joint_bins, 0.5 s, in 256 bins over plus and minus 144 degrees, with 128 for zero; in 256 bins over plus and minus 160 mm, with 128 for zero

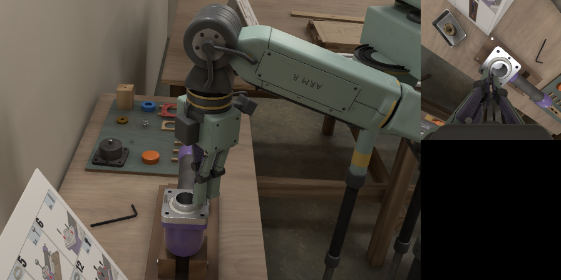R joints -74 109 71 97 68 106 133, 666 173 193, 0 0 -100, 31 -95 0, 3. Torso joints 582. Camera 898 758 666, -32 -79 -52, -94 34 6

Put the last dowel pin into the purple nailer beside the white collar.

128 128 128 128 128 128 128 0 128
